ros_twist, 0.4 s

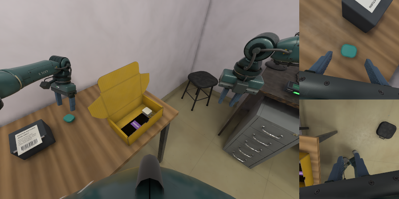R 442 -298 202, 1 0 -100, -42 -91 0, 28. L 527 423 88, -34 15 -93, 41 91 0, 82. Base. Head 0 44. Camera 111 0 532, 72 0 -69, 0 -100 0

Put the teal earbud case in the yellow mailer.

right_twist: {linear: {x: 0.000, y: 0.000, z: 0.000}, angular: {x: 0.00, y: 0.00, z: 0.00}}
right_gripper: {position: 0.028}
left_twist: {linear: {x: -0.010, y: 0.005, z: -0.045}, angular: {x: 0.00, y: 0.00, z: -0.06}}
left_gripper: {position: 0.082}
cmd_vel: {linear: {x: 0.000, y: 0.000}, angular: {z: 0.000}}
head: {pan: 0.00, tilt: 0.00}
